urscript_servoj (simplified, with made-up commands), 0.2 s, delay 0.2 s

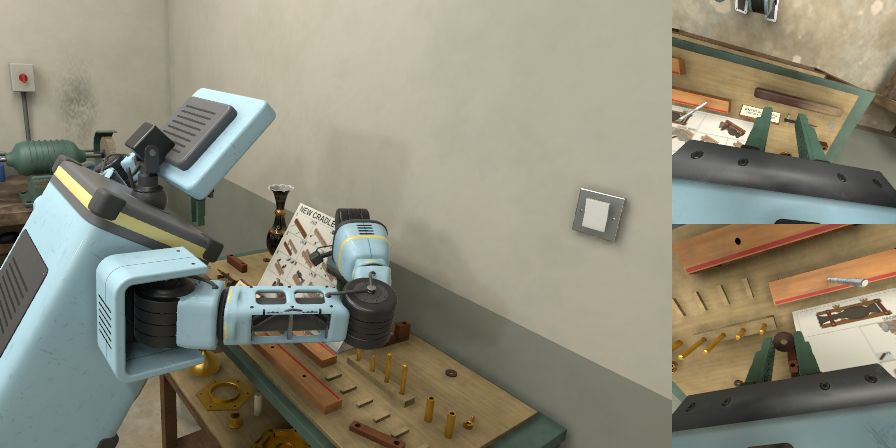R joints 118 34 -76 97 89 -103 63, 533 -164 931, 0 0 -100, 2 100 0, 27. L joints 135 68 -71 128 115 -110 66, 362 301 1038, 0 -1 -100, -1 100 -1, 32. Torso joints 348. Base. Camera -189 -1001 1487, 60 74 -30, 79 -61 7
right: servoj([2.0681, 0.5966, -1.3260, 1.6905, 1.5521, -1.7948, 1.1068])
right: rq_move(193)
left: servoj([2.3519, 1.1796, -1.2377, 2.2283, 2.0070, -1.9271, 1.1556])
left: rq_move(181)
set_torso([0.348])
set_base([0.000, 0.000, 0.0000])

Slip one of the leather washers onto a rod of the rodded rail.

right: servoj([2.2117, 0.4391, -1.4087, 1.6978, 1.6854, -1.7636, 1.2970])
right: rq_move(199)
left: servoj([2.3449, 1.1826, -1.2415, 2.2323, 2.0011, -1.9211, 1.1536])
set_torso([0.350])
set_base([0.000, 0.000, -0.0003])
